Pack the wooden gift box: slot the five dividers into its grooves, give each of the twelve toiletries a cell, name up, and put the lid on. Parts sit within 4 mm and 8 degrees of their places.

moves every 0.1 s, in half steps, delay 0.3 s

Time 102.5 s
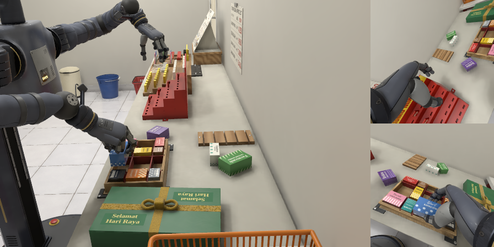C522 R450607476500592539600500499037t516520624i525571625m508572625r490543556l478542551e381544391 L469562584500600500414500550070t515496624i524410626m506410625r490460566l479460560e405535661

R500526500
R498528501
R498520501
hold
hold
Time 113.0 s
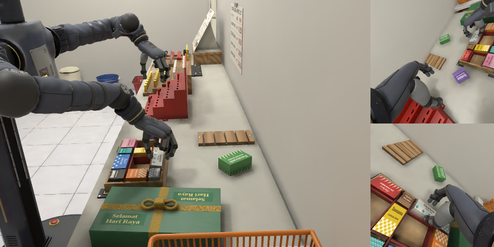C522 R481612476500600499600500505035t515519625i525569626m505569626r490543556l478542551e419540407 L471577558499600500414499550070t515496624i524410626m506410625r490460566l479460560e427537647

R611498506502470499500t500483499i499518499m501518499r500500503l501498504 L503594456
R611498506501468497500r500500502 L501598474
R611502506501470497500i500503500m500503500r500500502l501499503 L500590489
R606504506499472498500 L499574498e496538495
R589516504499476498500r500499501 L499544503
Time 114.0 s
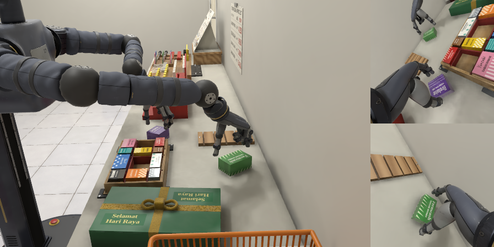C522 R536612478499600500584501554096t515489623i524604625m506605625r490540566l479538559e443548438 L473613537500600500414500550070t515496624i524410626m506410625r490460566l479460560e440555630

R500504500t500507501i500496500m500496500 L500498500
R500522500t500509501i500494500m500495500
R498538501499498498500i500494500m500495500
R498534501t499505500i500494500m500495500
R500518500502500499500t499505500i500497500m500495500
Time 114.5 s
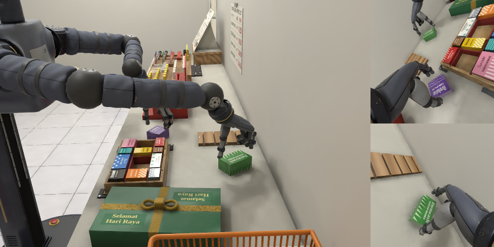C522 R537613478500600500584501554096t515491624i524603625m506604625r490540566l479538559e444549440 L473613537500600500414500550070t515496624i524410626m506410625r490460566l479460560e440555630

R500508500t500501500i500499500m500495500
Rt500508501i500494501m500497500
Rt501528500i499485501m500488500r500501498l500501499
Rt502546496i498476501m500479499r500500497l501500497
Rt503552492i498473500m499476498r500500497l501500497
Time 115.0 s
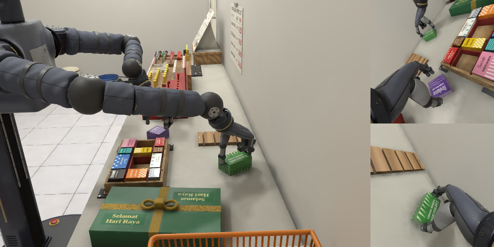C522 R537619478500600500584499555085t515497624i524597625m506597625r490540566l479538559e444553441 L473613537500600500414500550070t515496624i524410626m506410625r490460566l479460560e440555630

Rt504552491i498472500m499475497r500500497l501500497
Rr500500497
Rr500500497l500500498
R500502500r500500497l500500498
R500496500
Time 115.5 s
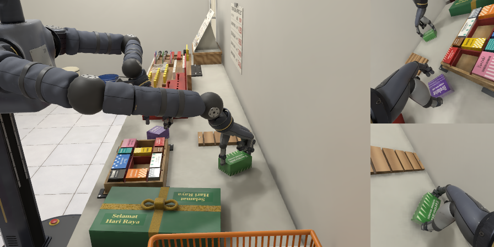C522 R537619478500600500584500555081t515500624i524596625m506596625r490540562l479539555e444553441 L473613537500600500414500550070t515496624i524410626m506410625r490460566l479460560e440555630

R496470501r500501498l500501498
R490438502500496500500e493458475
R467424497500486500500e486450456
R441430496500478500500t503551491i499471499r500501498l500501499
R422454497500472500500
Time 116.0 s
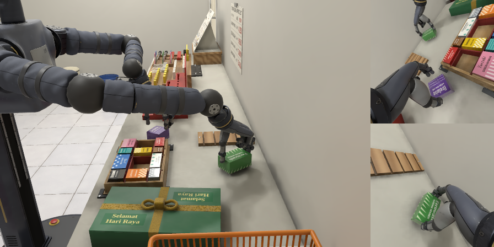C522 R537615479500600500583500555081t516500624i523596625m506596625r490541558l479540552e444552440 L473613537500600500414500550070t515496624i524410626m506410625r490460566l479460560e440555630

R411478496500466500500
R408492498501464502500r499502499l500501500
R408498498501464502500e454500444
R408498498501464502500e457498452
R408498498501464502500e459502458
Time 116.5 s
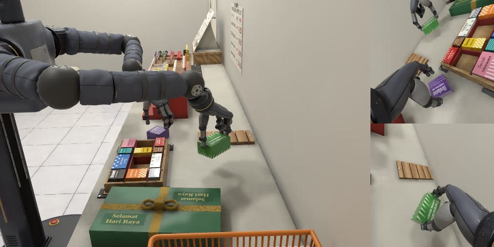C522 R518603478501600500568500574081t515500624i524596625m506596625r490542556l478541551e435543424 L473613537500600500414500550070t515496624i524410626m506410625r490460566l479460560e440555630

R408500498501464502500e458502460
R408502498501464502500
R408500498501464502500
R408500498501464502500
R407502496501464502500
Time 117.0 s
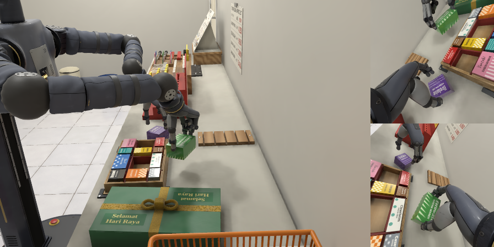C522 R496602477501600500543500590081t515500624i524596625m506596625r490543556l478542551e423543411 L473613537500600500414500550070t515496624i524410626m506410625r490460566l479460560e440555630

R409504497501464502500
R425514498500470500500e470500481
R444524499500478500500
R470518498501488502500
Rt502551490m500475497
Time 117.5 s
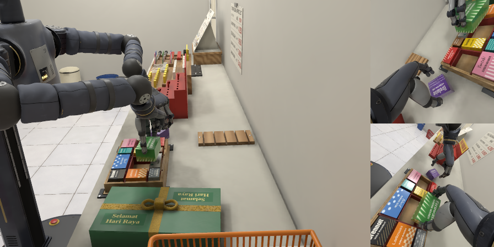C522 R469603477501600500509500600081t515500624i524596625m506596625r490543556l478542551e412545402 L473613537500600500414500550070t515496624i524410626m506410625r490460566l479460560e440555630

hold
hold
R501510502
R502520499500498500500
R502524499
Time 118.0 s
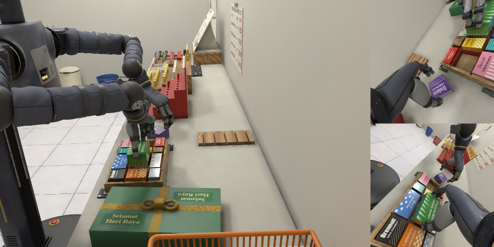C522 R464606476500600500501500600081t515500624i524596625m507596625r490543556l478542551e409545401 L473613537500600500414500550070t515496624i524410626m506410625r490460566l479460560e440555630

R502522499
R500522500
R498522501
R498516501
hold
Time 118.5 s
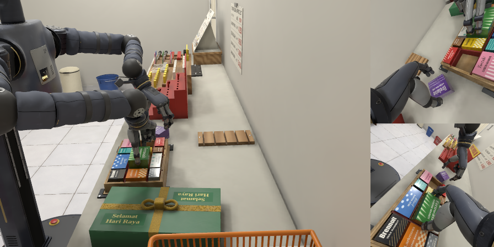C522 R464612476500600500500500600081t514500624i524596625m507596625r490543556l478542551e410547401 L473613537500600500414500550070t515496624i524410626m506410625r490460566l479460560e440555630

hold
R500498500t504551491
Rt503539497i498478501m499481499 L500504500t500494500i500504500m500504500
Rt501514501i499493501m500493500 L500522500t500493500m500505500
R500496500t500499500i500501500m500501500 L500538500t500493500i500504500m500505500
Rt500498500i500502500m500502500 L500532500t500495500i500505500m500505500
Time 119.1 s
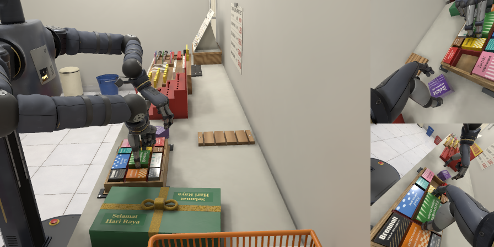C522 R464615476500600500500500600081t514500624i524596625m507596625r490543556l478542551e410549402 L473613537500600500414500550070t515496624i524410626m506410625r490460566l479460560e440555630

R500490500t500498500i500503500m500504500 L498516501t500496500i500505500m500505500
R503466490t500497500i500504500m500504500 Lt500501500i500505500m500505500
R506444476500502500500t500493499i500505500m500506500r500498504l501498502 L500502500t500501500i500500499m501500500
R517450449t500495500i500503500m500502500r500499503l501497503 Lt501482498i499507499m500507498r500500499l500500499
R525468423500504500500r500498506l500498505e479484489 Lt502464492i499515498m500515496r500500497l500500497
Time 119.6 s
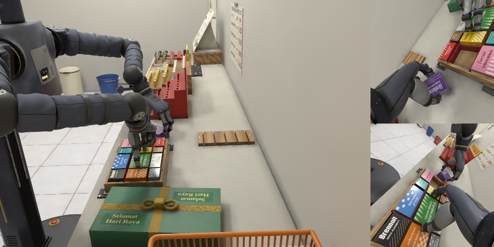C522 R464613476500600500500500600089t515496624i524599625m507599625r490543556l478542551e410548401 L473619537500600500414500550055t515488624i524418626m506418625r490460566l479460560e440559629

R529484406t500501500r500500504l500499504e476488487 Lt504453485i498523496m499522493
R530496402500504500500r500500504e484492491 Lt504456485m499523493r500500497l501500497
R531502404498504501500r500500502l501500502e490498495 L500496500t504455484i498526495m499525493r500500497
R532498403498504501500r500500502l501500502 L500488500l500500498
R531500404498504501500r500500502 L499458496r500500497l500500498
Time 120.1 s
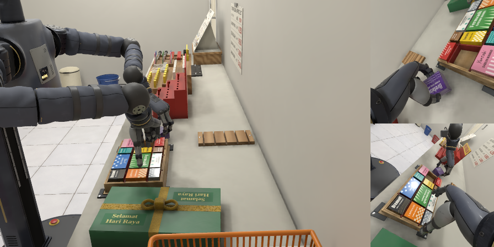C522 R470603458500600501503499600096t515491624i524603625m507602625r490541562l478539557e404544398 L473619537500600500414500550050t515485624i523419625m506419625r490460563l479460557e440559629

R531502404500504500500l500500501 L496430489500494500500e514460493
R531500404500504500500r500499501l500500501 L489424466500482500500t505454483r500499497l500499498
R530502408498504501500r500499501 L483436442500470500500
R525512423498504501500 L478462429500464500500
R519516442 L479486425500462500500t504454483r499499499l500499498
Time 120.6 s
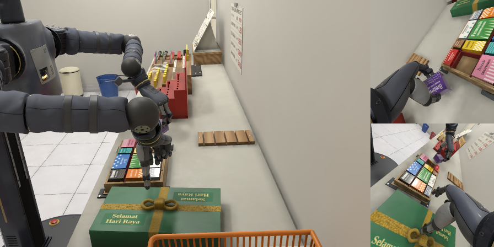C522 R478603432500600501507499600096t515491624i524603625m507602625r490541565l479539559e403544398 L473609535500600500412500547050t515485624i523420625m506420625r490460559l479460554e441555629

R510510469497502499500 L477498425500462500500e533510388
L478504429500464500500e523512389
L480514441502468499500r500499499e512520406
L485524454500476500500e503522428
L493518475500488500500
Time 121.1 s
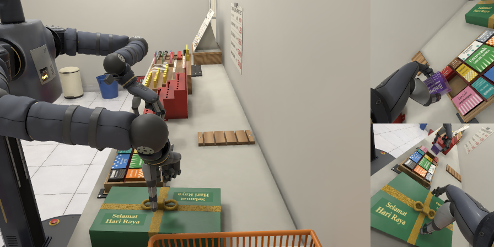C522 R483606416500600500510500600096t515491624i524603625m507602625r490540566l478539559e408546400 L467603516500600499401500516050t515485624i523420625m506420625r490459557l478459551e451554604

hold
L498500501
hold
R500500500t500507501i500494500m500496500 L498502501
Rt500515501i500487500m500488500 L501514502498500501500
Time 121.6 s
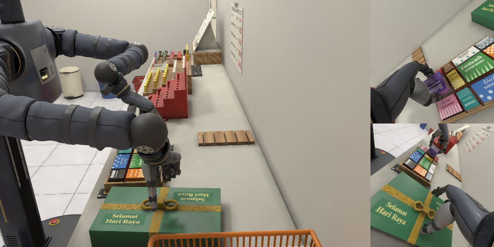C522 R483606416500600500510500600096t515491624i524603625m507602625r490540566l478539559e408546400 L464606508500600500400500501050t515485624i523420625m506420625r490458556l478458551e453558588

Rt500514501i500488500m500488500 L501524504498502501500
Rt500511500i500488500m500488500 L500524504498502501500
Rt500511500i500487500m500488500 L498520501
Rt500512500i500488500m500488500 L499522498
Rt500501500i499500500m500499500 L500520500
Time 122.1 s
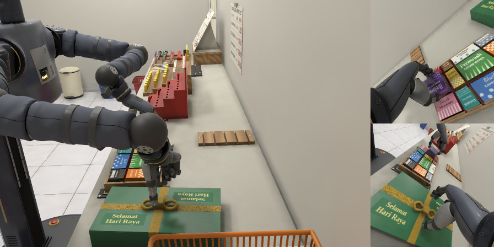C522 R483606416500600500510500600070t515505625i524590625m507591625r490540566l478539559e408546400 L464610508499600499400499502050t515485624i523420625m506420625r490458556l478458551e452559589

Rt501511499i499495500m500495499r500500499l500501499 L500512500
Rt500501500i500496500m500496500r500500501l500501500
Rt500503500r500500501
Rt500507499i500496500m500497500r501500500
R500504500t500503500i500497500m500497500r500500499 Lt502464490i499519497m500518495r500499500
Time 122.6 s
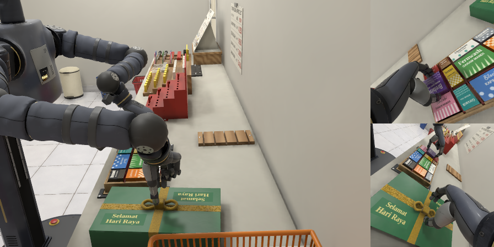C522 R483606416500600500510500600046t515518624i523578625m507579625r490540566l478539559e408546400 L464614508499600499400499502050t515485624i523420625m506420625r490458556l478458551e451562590

R501526502t500504500i500495500m500495500 Lt500487498i500507499m500506499
R501546502t500503500i500495500m500495500 Lt500501500i500499500m500499500r500501500
R500540500t500504500i500495500m500495500 L500496500t500502500i500498500m500498500r500501500
R500520500t500504500i500495500m500495500r500500501 L501488502t500502500i500497500m500497500
Rt500504500i500495500m500495500 L505462507t500503500i500496500m500496500e507474506
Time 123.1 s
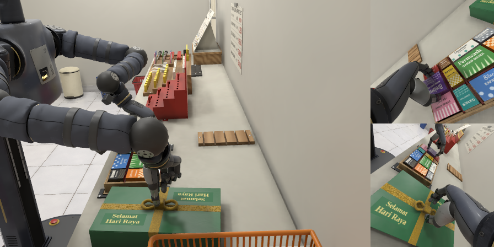C522 R483608416500600500510500600036t515522624i523572625m506573625r490540566l478540559e408547401 L464614508499600499400499502051t515486624i524420625m506420625r490457556l478458551e451562590

R499500503t500504500i500495500m500495500e500494500 L513436517t500509499i500492500m500492500r500500503l500500503
Rt500504500i500499500m500495500e500492500 L530428536t500506500i500495500m500496500r500501504l500501503
Rt500499500i500501500m500495500 L548434555t500503500i500499500m500499500r500501507l501502506
R500500500t500503499i500497499m500499499 L561444567t500499500i500502500l500501503
Rt501508498i500495499m500498498r500500498l501500499 L565452572502500499500r500500504
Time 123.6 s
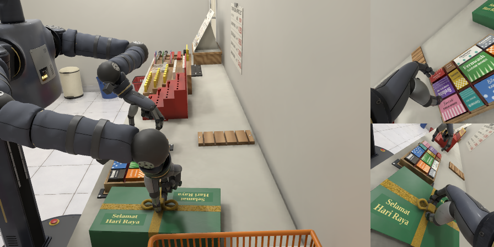C522 R483614416500600500510500600022t515528625i524564626m506565625r490540566l478540559e409549401 L466605511500600498400500502067t515494624i524412625m506412625r490458558l478459552e452557592

Rt501513497i499493498m499496498r500500497l501500497 L567458573m500501500l500500502
Rr500500497 L567458573r500500502
Rr500500497l501500497 L566458574
Rm500495498r500500497 L563460573l500500501e481476552
Rr500500497l500500498 L558466564e482476545
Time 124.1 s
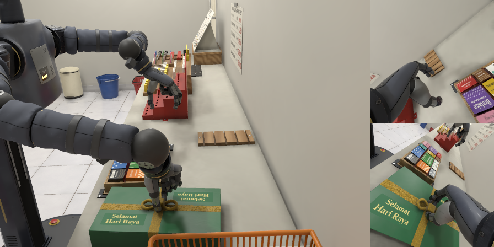C522 R483614416500600500510500600020t515529624i524563625m506564625r490540564l479540557e409549401 L483591529500600499400500502066t515494624i524413625m506413625r490459565l478460557e451549609

Rr500500497l500500498 L547472551l501500501
L526482529
Rr500501497l500501498
L500500500l500501501
hold
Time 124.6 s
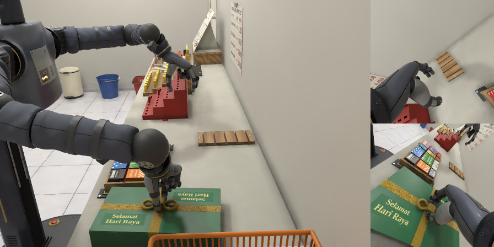C522 R483614416500600500510500600020t515529624i523563625m506564625r490540560l479540554e409549401 L497582545499600499400499502066t515494624i524413625m506413626r490459566l478460559e446543622

Rr500501499l500501498
R500496500
R500488500
R499460503501502502500r499501499
R497432510501506502500e484472491
R491422529500516500500e465464481
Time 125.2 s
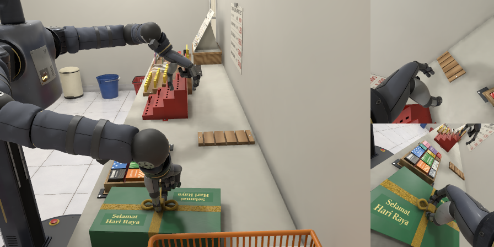C522 R483614416500600500510500600020t515529624i523563625m506564625r490541557l478541551e409549401 L498581546500600499400500502066t515494624i524413625m506413626r490459566l479461560e446543623

R485432546500528500500
R480460554502534499500
R481484558502536499500
R481496558500538500500
R482498560500538500500
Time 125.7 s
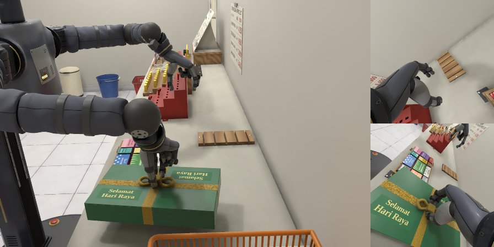C522 R482599422499600500521501598020t515529624i523563625m506564625r490542556l478542551e403543398 L498582546500600499400500502066t515494624i524413625m506413626r490459566l479461560e446542623

R482498560502536499500
R481498558502536499500
R481498558500538500500
R482500560500538500500
R482500560502538499500
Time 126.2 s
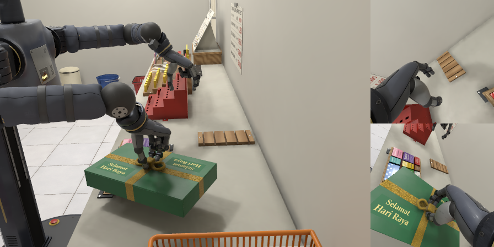C522 R477597438500600500553500585020t515529624i523563625m506564625r490542556l478542551e391542393 L498581546500600499400500502066t515494624i524413625m506413626r490459566l479461560e446542623

R481498558502538499500
R481498558500538500500
R482498560501536502500
R482500560501536502500e535494508
R482500560500538500500
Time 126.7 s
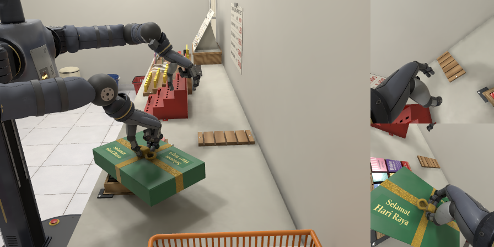C522 R472597453500600500579500561020t515529624i523563625m506564625r490542556l478542551e388541393 L498581546500600499400500502066t515494624i524413625m506413626r490459566l479461560e446542623

R484498559500538500500
R481498558500538500500
R481500558500538500500
R483502557500538500500
R486508550500532500500
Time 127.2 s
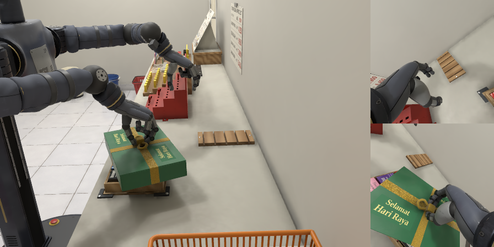C522 R467597470500600500595500531020t515529624i523563625m506564625r490542556l478542551e398541396 L498581546500600499400500502066t515494624i524413625m506413626r490459566l479461560e446542623

R489514538500524500500
R492512520500512500500
R498504505500504500500
hold
hold
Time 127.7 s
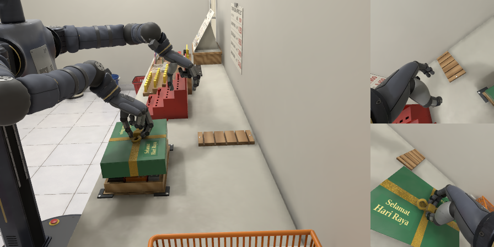C522 R463598483500600500600500501020t515529624i523563625m506564625r490542556l478542551e416544405 L498582546500600499400500502066t515494624i524413625m506413626r490459566l479461560e446542623

R500516500501500502500e501502502
R503530501501502504500e504508505
R502528499e504506505
R500514500e501506502
R498506501e501504502
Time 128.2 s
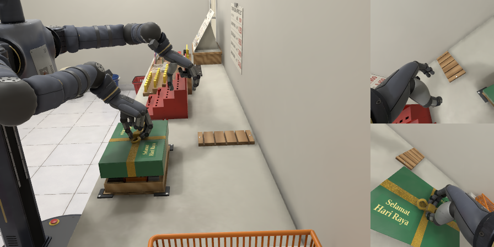C522 R463599484500600500600500499020t515529624i523563625m506564625r490542556l478542551e417544406 L498581546500600499400500502066t515494624i524413625m506413626r490459566l479461560e446542623

hold
R500502500
R502500499
R499504498
R498504501
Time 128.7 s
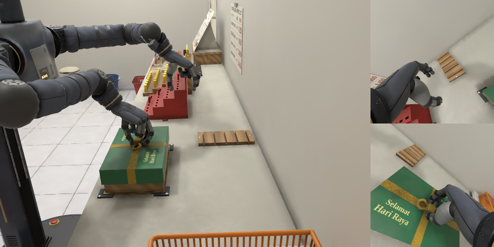C522 R463605484499600501600501498020t515529624i523563625m506564625r490542556l478542551e417546406 L498582546500600499400500502066t515494624i524413625m506413626r490459566l479461560e446542623

hold
hold
R500500500
hold
R500500500
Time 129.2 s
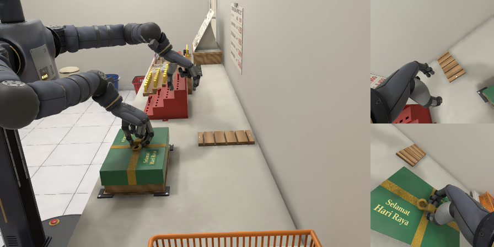C522 R463606484499600501600501498020t515529624i523563625m506564625r490542556l478542551e417546406 L498581546500600499400500502066t515494624i524413625m506413626r490459566l479461560e446542623

R500510500
R498520501
R498526501
R500526500
R500520500
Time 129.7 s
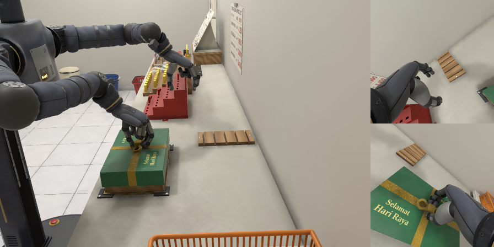C522 R463607484499600501600501498020t515529624i523563625m506564625r490542556l478542551e417547406 L498581546500600499400500502066t515494624i524413625m506413626r490459566l479461560e446542623

R500514500
hold
Rm500497500r500501499
L503500501502500499500
hold
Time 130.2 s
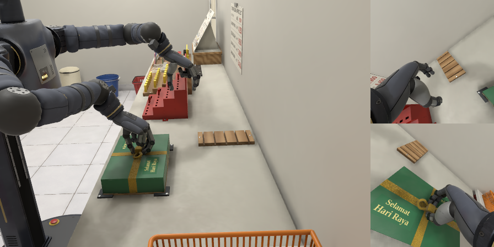C522 R463612484499600501600501498020t515529624i523563625m506563625r490542556l478542551e417550407 L498581546500600499400500502066t515494624i524413625m506413626r490459566l479461560e446542623

R500504500t501509498i500496499 L500500500
Rt500503500i500498500m500499500
R500502500t500499500i500501500m500501500
R500500500t500498500i500502500m500502500
R498492501t500497500i500504500m500504500
